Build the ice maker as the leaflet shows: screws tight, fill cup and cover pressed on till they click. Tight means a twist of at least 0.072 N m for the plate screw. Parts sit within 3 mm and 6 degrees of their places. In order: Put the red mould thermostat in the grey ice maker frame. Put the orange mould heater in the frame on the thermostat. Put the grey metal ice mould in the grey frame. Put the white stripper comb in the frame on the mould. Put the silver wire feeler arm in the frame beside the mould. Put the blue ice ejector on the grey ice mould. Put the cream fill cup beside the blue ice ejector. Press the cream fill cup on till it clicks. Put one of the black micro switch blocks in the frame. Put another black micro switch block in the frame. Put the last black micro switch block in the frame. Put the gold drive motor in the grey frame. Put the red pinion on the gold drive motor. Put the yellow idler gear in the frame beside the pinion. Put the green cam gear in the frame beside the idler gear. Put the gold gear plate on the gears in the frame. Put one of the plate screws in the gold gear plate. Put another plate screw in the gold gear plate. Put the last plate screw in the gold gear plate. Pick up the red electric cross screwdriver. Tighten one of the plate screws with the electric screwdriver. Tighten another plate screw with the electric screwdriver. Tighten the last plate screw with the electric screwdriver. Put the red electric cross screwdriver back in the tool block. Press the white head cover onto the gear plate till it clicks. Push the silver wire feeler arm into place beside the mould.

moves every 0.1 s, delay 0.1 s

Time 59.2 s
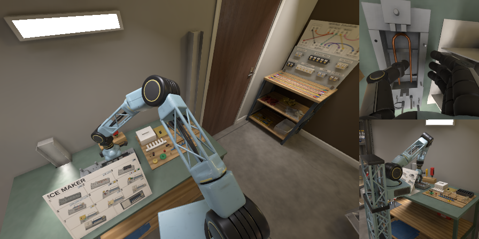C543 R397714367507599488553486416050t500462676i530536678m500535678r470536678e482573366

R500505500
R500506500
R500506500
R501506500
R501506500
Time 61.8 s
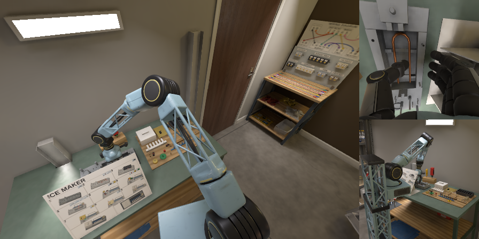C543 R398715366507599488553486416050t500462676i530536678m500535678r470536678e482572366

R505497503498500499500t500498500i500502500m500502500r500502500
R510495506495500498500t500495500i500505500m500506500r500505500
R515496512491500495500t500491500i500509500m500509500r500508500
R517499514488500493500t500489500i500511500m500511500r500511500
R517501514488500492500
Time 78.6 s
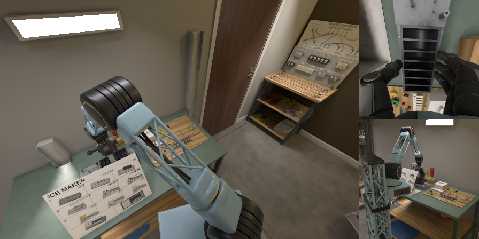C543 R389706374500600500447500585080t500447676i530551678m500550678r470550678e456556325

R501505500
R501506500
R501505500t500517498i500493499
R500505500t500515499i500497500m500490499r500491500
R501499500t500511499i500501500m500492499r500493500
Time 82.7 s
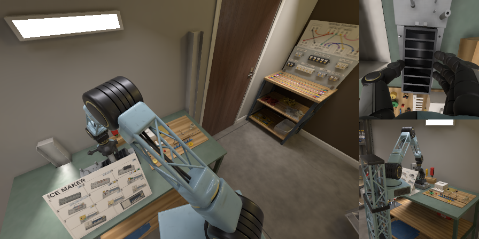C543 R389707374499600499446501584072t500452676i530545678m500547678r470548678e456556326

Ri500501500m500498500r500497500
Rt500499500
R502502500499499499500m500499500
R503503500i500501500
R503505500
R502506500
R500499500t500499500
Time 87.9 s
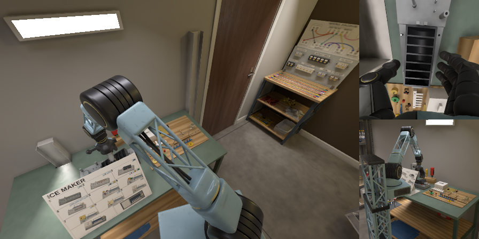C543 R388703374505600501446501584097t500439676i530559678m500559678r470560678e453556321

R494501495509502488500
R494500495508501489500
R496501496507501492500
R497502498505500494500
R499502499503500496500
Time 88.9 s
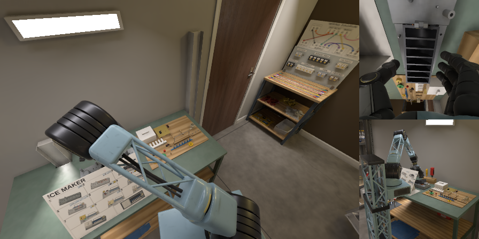C543 R386704372525596516448499586099t500438676i530560678m500560678r470560678e441564308

R500500500
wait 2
R502505502
R504511503499501500500
R505515503
R503513502
R502509501
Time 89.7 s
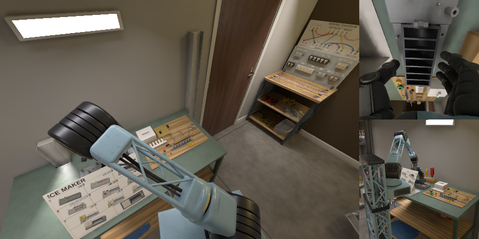C543 R387708373525596515449500586099t500438676i530560678m500560678r470560678e441566310

R501505500
hold
R500501500
R500500500
hold
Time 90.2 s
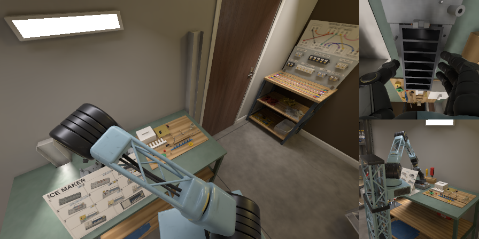C543 R387711373525596515449500586099t500438676i530560678m500560678r470560678e440568310

hold
Rt500504500i500496500m500497500r500497500
Rt500506500i500493500m500493500r500493500
Rt500506500i500490500m500490500r500490500
Rt500508500i500495500m500495500r500495500
Ri500495500m500495500r500495500
Rt500499501i500499500m500499500r500499500
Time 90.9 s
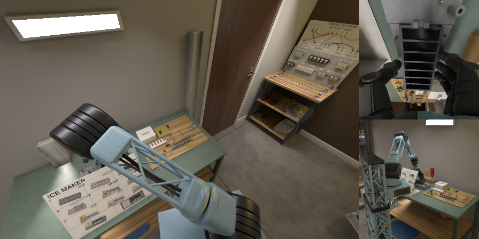C543 R387711373525596515449500586085t500445676i530553678m500553678r470553678e440568310

Rt500508500i500493500m500493500r500493500
Rt500521498i500487499m500487499r500487499
Rt500527496i500484498m500485498r500484498
Rt500525496r500486498
Rt500527496i500482498m500482498r500482498
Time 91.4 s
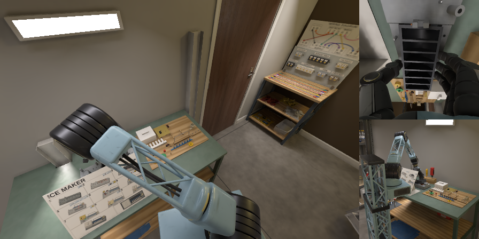C543 R387711373525596515449500586080t500447676i530550678m500551678r470551678e440568310

Rt500523497i500484499m500484499r500484499
Rt500521497i500486499m500486499r500486499
Rt500519498i500487499m500487499r500487499
Rt500517498i500488499m500488499r500488499
R501498500t500516498m500489499
R502493500r500489499
R503486501i500489499
R506478503498499503500
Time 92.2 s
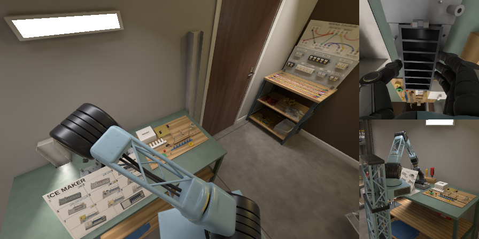C543 R388710373525596515449500586080t500446676i530550678m500550678r470550678e440567310

R510474506495499507500
R517478511493499511500
R521483514492500512500
R523487515492500511500
R521490514493500510500
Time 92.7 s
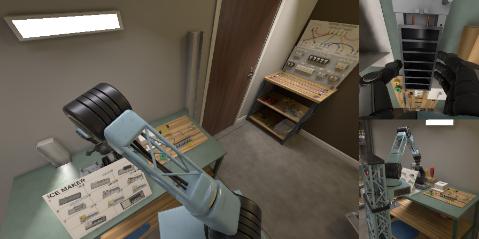C543 R393702377512599507448500585081t500446676i530550678m500550678r470550678e452555318

R518492512495500507500
R514494509496499505500
R508495505
R506497504499500501500
hold
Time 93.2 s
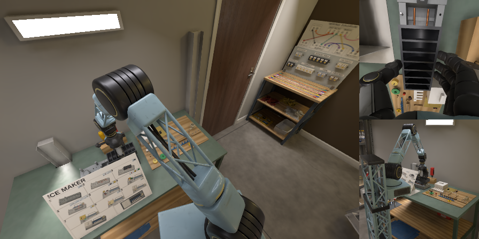C543 R401699382501600499447501585081t500446676i530550678m500550678r470550678e464549328

hold
hold
R495498497
R489498493
R483499489500500501500
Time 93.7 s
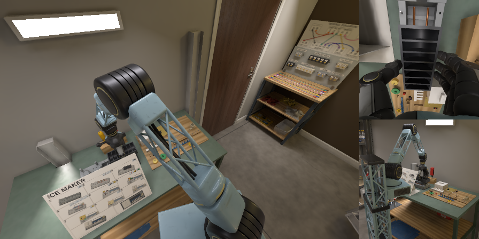C543 R401699382501600499447501585081t500446676i530550678m500550678r470550678e464549328

R480500487
R479500487
R481501488
R486503491
R492505494
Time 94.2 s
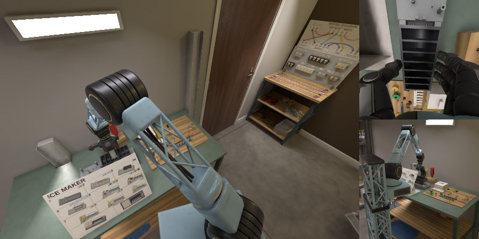C543 R391700376500600499447501585081t500446676i530550678m500550678r470550678e460552326

R497505497
R499503500
hold
R501498500
hold
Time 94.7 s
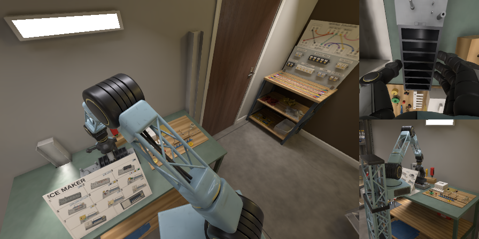C543 R389703375500600499447501585081t500446676i530550678m500550678r470550678e458554325

hold
hold
R500499499
R499499498
R499499498
hold
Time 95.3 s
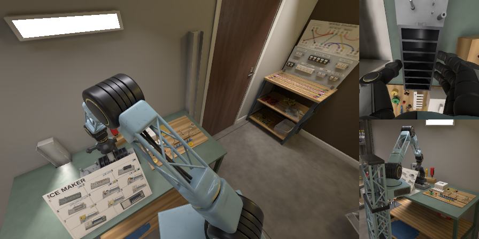C543 R389703374500600499447501585081t500446676i530550678m500550678r470550678e457554325

R501498500
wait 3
R500498500
R500499500
R501501500
R501501500
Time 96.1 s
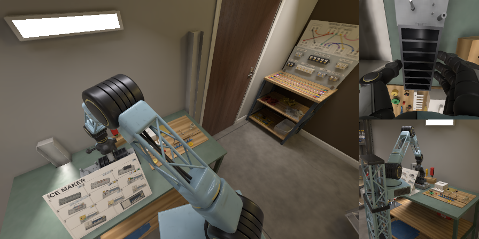C543 R389704374500600499447501585081t500446676i530550678m500550678r470550678e457555325

R501501500
R500500500
R500500500
hold
hold
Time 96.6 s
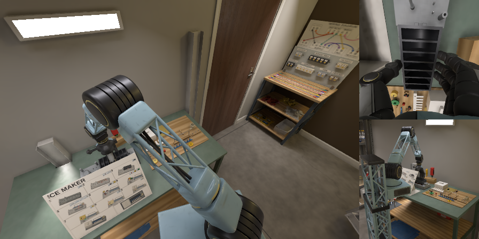C543 R388705374500600499447501585081t500446676i530550678m500550678r470550678e456555326

hold
R501499500
R501501500500500499500
R501503500
R500504499
R500504499
R501504500
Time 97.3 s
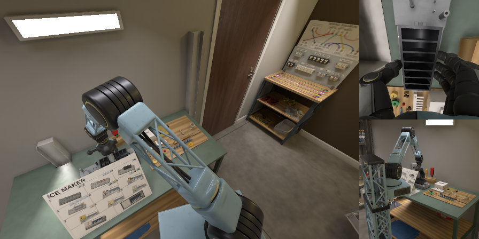C543 R389707374501600499447501585081t500446676i530550678m500550678r470550678e455557326

R501504500
R500504500
R500503500
R500503500
R501503500
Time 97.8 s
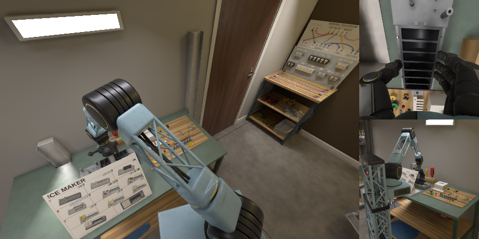C543 R389710374501600499447501585081t500446676i530550678m500550678r470550678e454559327

R501502500
R500502500
R500503500
R501504500
R501504500
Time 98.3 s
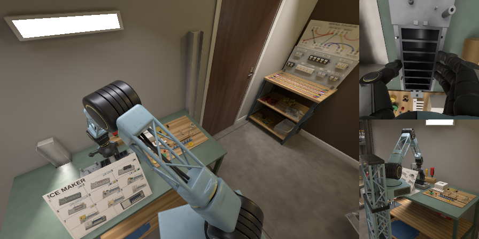C543 R389713374501600499447501585081t500446676i530550678m500550678r470550678e453560327

R501503499
R500503499
R500502500
hold
R501499500
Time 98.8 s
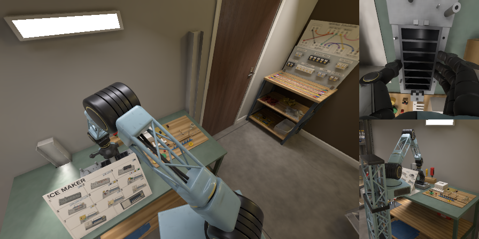C543 R389715374501600499447501585080t500446676i530550678m500550678r470550678e453562328

hold
hold
hold
R500500500t500513499i500492499m500492499r500492499
Rt500504500i500497500m500497500r500497500
Rt500499500i500501500m500501500r500501500
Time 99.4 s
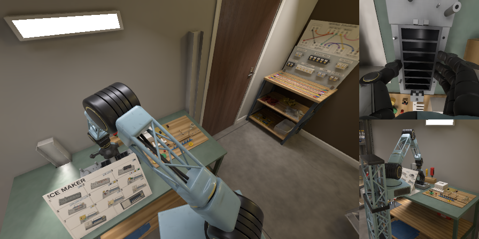C543 R388716374500600499447501585081t500445676i530549678m500549678r470550678e452562328

hold
Ri500502500m500502500r500502500
Rt500500499m500502500r500502500
R501500500t500498500i500504500m500504500r500504500
Rt500494500i500507500m500509500r500509500
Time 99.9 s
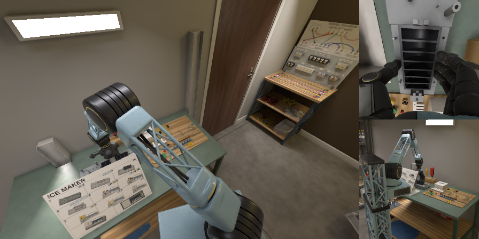C543 R388716374501600499447501585085t500443675i530551678m500552678r470552678e452562328

Ri500507500m500509500r500509500
Rt500497500m500508500r500508500
Rm500503500r500503500
Rm500499500r500499500
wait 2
Rm500498500r500498500
hold
R500499500
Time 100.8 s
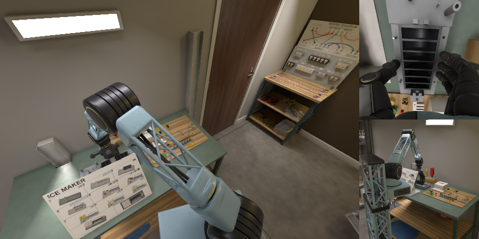C543 R389716374501600499447501585096t500439676i530558678m500559678r470559678e453562328

R500495500
R500490500
R500488500
R501489500
R501492500
R500495500
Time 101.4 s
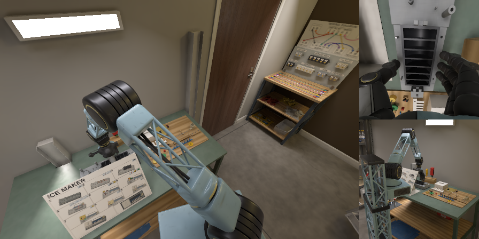C543 R389711374501600499447501585096t500439676i530558678m500559678r470559678e454559327

R500497500
hold
hold
hold
R500499500500496500500t500496500i500504500m500504500r500503500
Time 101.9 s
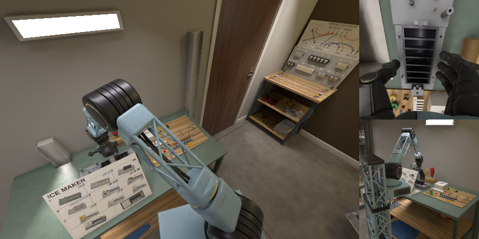C543 R389710374501600499447501585096t500439676i530558678m500559678r470559678e454559327

R500498500500491500500t500493500i500507500m500507500r500507500
R500496500501484500500t500490500i500510500m500510500r500510500
R500495500501479500500t500488500i500511500m500511500r500512500
R500495499500473500500t500488500i500512500m500512500r500512500
R500495500500468500500t500488500i500512500m500512500r500512500
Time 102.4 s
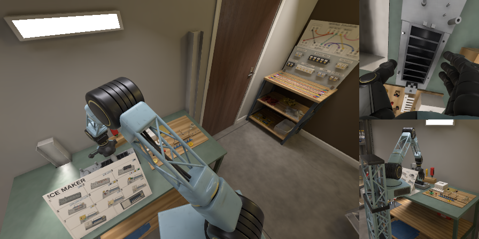C543 R388708374501600500424501566121t500427676i530571678m500572678r470572678e457557329

R499495500500466500500t500488500i500512500m500512500r500511500
R498494499500465500500t500489501i500511500m500511500r500511500
R498495499500465500500t500487500i500508500m500511500r500509500
R498496500499465500500t500491500i500507500r500508500
R497497500499465500500r500504500
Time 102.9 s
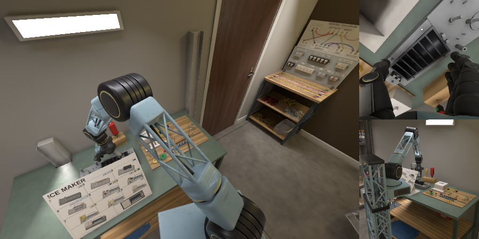C543 R388706374501600501401500516152t500411676i530587678m500589678r470588678e461557334

R497498500500465500500i500503500
R496498499500465500500
R496499498500465500500
R496499500500465500500
R496500499500465500500
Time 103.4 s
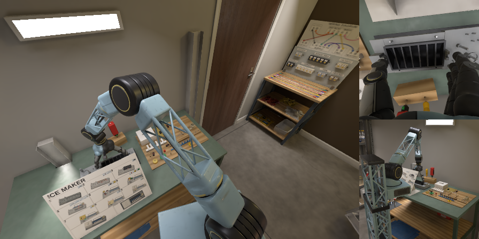C543 R386705373500600500411500455152t500407676i530591678m500591678r470591678e465558341

R496500499500466500500
R496501498500465500500
R496501500500465500500
R496501499500465500500
R496501499500466500500
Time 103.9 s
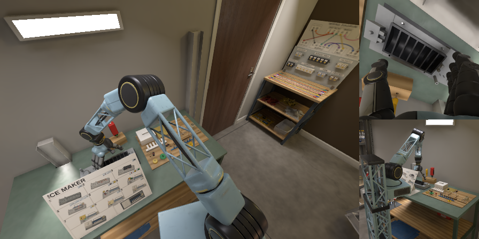C543 R383705373500600501454501411152t500407676i530591678m500591678r470591678e469562348

R496502499500465500500
R497503500500465500500
R498504500499466500500
R500505500500469500500
R500504500500472500500
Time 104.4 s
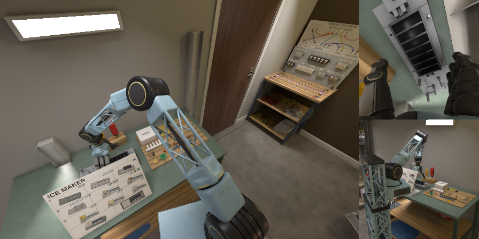C543 R382707373500600500514500401152t500407676i530591678m500591678r470591678e472567355

R501504499500476500500
R500503499500481500500
R500503500500487500500
R500502500500491500500
R500502500500493500500
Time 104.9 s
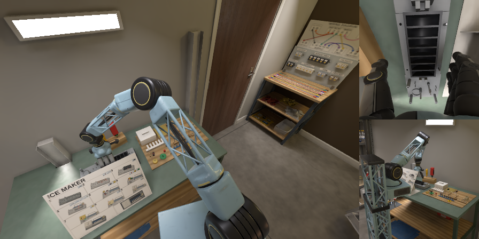C543 R382709373500600500547500412152t500407676i530591678m500591678r470591678e474571359

R501501500500494500500
hold
R500500500500499500500
R500500500
hold
hold
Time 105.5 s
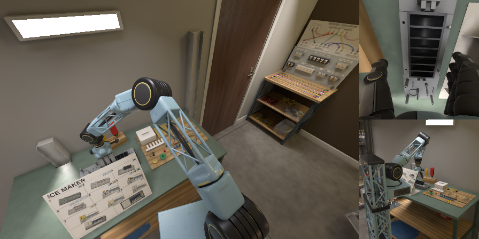C543 R382709373500600500553500415152t500407676i530591678m500591678r470591678e474572360

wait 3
R501506500
R501512500
R501518500499500500500
R501520501
R501522501
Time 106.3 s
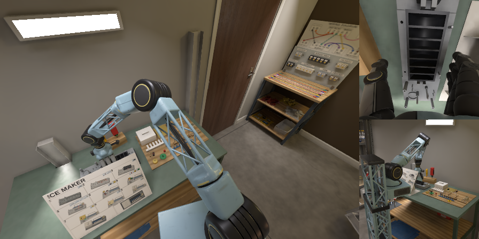C543 R382713373500600500553500415152t500407676i530591678m500591678r470591678e473574361

R500521501
R498516503
R496511507
R493506512
R490502516
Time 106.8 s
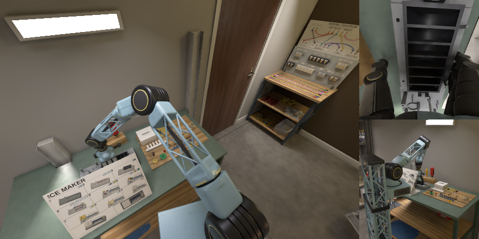C543 R381722374500600499553499415152t500407676i530592678m500592678r470592678e471581362

R489502518i500496502m500495502
R489500518i500491504m500491504r500491504
R490499516i500486506m500486506r500486506
R491499515i500482508m500482508r500482508
Ri500479509m500479509r500479509
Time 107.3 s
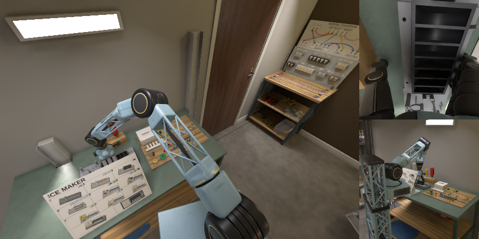C543 R378723378500600499554499416152t500408676i530603672m500603672r470603672e469585364

R494498511i500477510m500477510r500477510
R496495507i500476510m500476510r500476510
R498490505i500476509m500476509r500475509
R498481505i500477508m500477508r500477508
R497473506m500481506r500480507
